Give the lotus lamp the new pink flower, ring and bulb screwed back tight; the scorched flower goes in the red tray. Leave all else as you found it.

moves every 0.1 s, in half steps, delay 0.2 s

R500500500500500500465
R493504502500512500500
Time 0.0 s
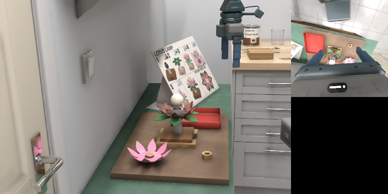C518 R565575577499600500513500401110e652505588

R481510507501528498500
R466516512501556498500
R456522517500584500500
R452524518502602501500
R450524518502608501500
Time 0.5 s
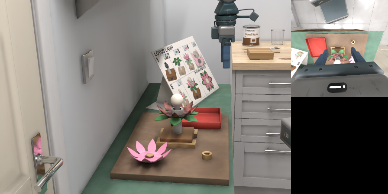C518 R559579579500600500474500403075e645505587

R450526518500610500500
R452524518499612502500
R452524518501612502500
R452524518502610501500
R450524518502610501500
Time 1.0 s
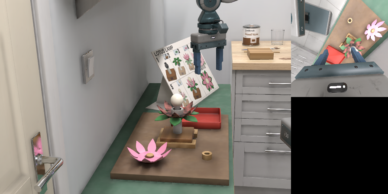C518 R546585584500600500404500471075e632507587

R452524518501612502500
R452526516501610502500
R452524518499610502500
R450524518500610500500
R452524518502608501500
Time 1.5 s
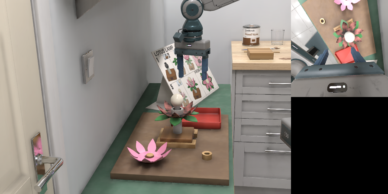C518 R533592588500600500425500566075e618511585

R461522514502588501500
R472514511499562502500
R484508506499536502500
R493502502
hold
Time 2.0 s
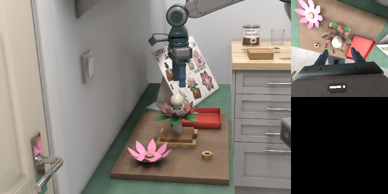C518 R524596592500600500485500599075e608516582

hold
hold
R500502500500500500494
R499512496
R496524491500502500500
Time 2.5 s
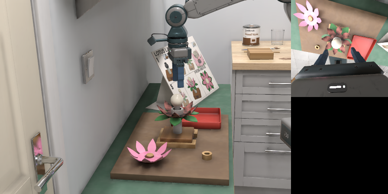C518 R523596592500600500486500599075e608516582

R494546484500502500494
R494560484500504500500
R495560488500506500495
R497550495
R500536500499504502500
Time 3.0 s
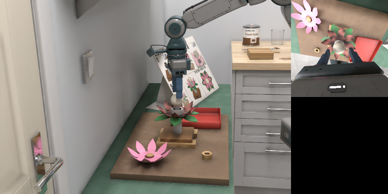C518 R522608589500600500489500599058e604519580

R500522500
R500510500
hold
hold
R500498500500500500494
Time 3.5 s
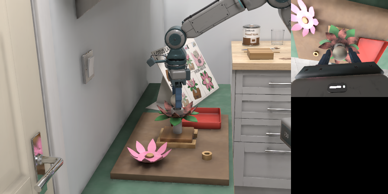C518 R522614588499600500491500600058e602520579

hold
R500500500500500500494
hold
R499500502500500500494
hold
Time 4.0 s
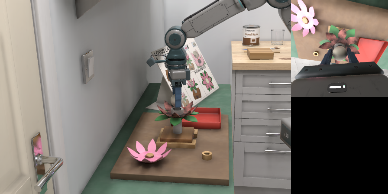C518 R522614588499600500491500600048e602520579

R500500500500500500494
hold
R500500500502500501494
hold
hold
R500500500500468500500
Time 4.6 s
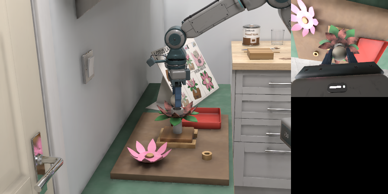C518 R522614589499600500491500600043e602520579

R500500500500434500500
R500500500502408501500
R502500501500394500500
R500500500500388500500
R500500500500388500500
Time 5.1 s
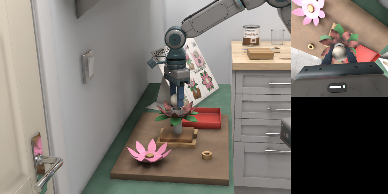C518 R522614588499600500444500583043e602519583

R500500500500388500500
R500500500499388502500
R500500500499388502500
R500500500500388500500e500500529
R500500500500388500500
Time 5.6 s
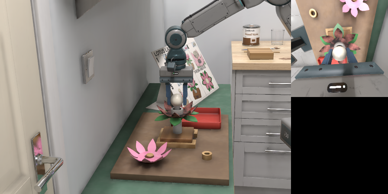C518 R522614589499600500400499494043e603519589

R500500500500388500500
R500500500500390500500
R500500500498390499500
R500500500500388500500
R501500498500388500500
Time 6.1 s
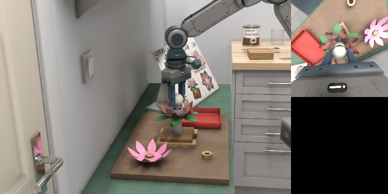C518 R522613589499600500453500412043e603519595

R501500498500388500500
R501500498500388500500
R500500500498388499500
R500500500500388500500e497508532
R501500498500388500500
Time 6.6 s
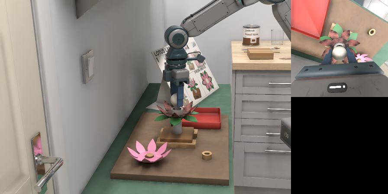C518 R522613589499600500552501414043e603520601

R500500500500388500500
R501500498500388500500
R501500498500388500500
R501500498500388500500
R500500500500388500500
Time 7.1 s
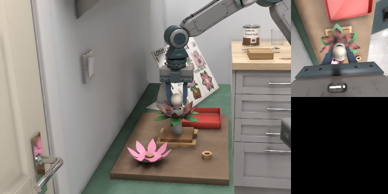C518 R522613589499600500600501500043e602522609

R500500500500388500500
R500500500500388500500e493518540
R501500498500388500500
R501500498500390500500
R501500498500400500500
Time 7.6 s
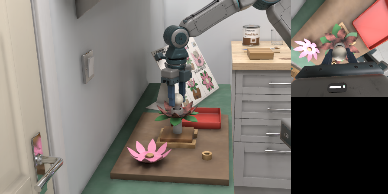C518 R522613589499600500551501586043e601526618

R500500500500414500500
R500502500500438500500
R500502500500462500513
R500500500500482500500
hold
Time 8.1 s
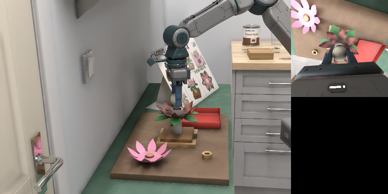C518 R522613589499600500478500597043e600530624

hold
hold
hold
R500500500500532500500
R500500500500568500500
R501500498500592500500
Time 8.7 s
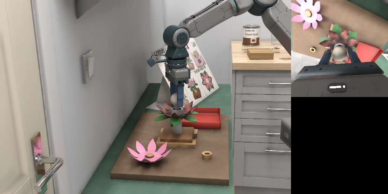C518 R522613589499600499475500597056e600529624

R500500500500606500500
R500500500500612500500
R500500500500612500500
R502500501500612500500e503486472
R500498500500614500500
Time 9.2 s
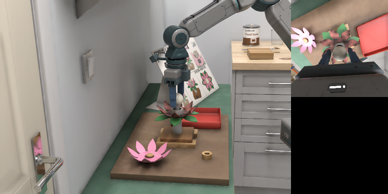C518 R522613588499600500552501585056e601525616

R500500500500614500500
R500500500500612500500
R502500501500612500500
R499498502500612500500
R500500500500612500500
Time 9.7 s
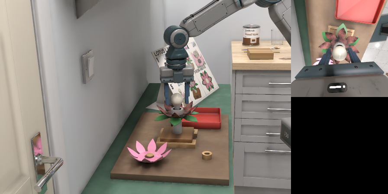C518 R522613589499600500599501488056e602521606

R500500500500614500500
R500500500500614500500
R500500500500612500500
R500500500500612500500
R500498500500614500500e501498482
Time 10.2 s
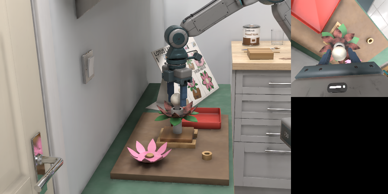C518 R522613588499600500539500408056e603520599

R500498500500614500500
R500500500500612500500
R500500500500612500500
R500500500500612500500
R500500500500614500500
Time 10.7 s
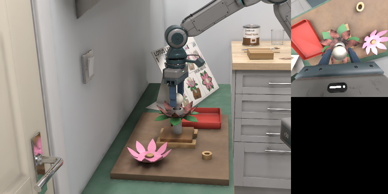C518 R522613588499600500441500419056e603519593

R500500500500614500500
R500500500500612500500
R500500500500612500500
R500500500500612500500
R500500500500614500500e502500484
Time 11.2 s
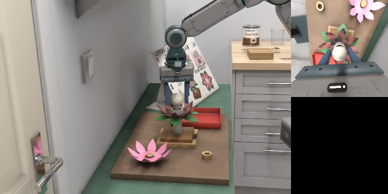C518 R522613588500600500400500500056e603519588

R500500500500614500500
R502500501500612500500
R500500500502606501500
R500500500502592501500
R500500500500556500500
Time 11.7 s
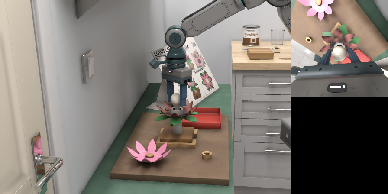C518 R522613588499600499458500591056e603519581

R500500500500522500500
hold
R500500500500498500494
hold
hold
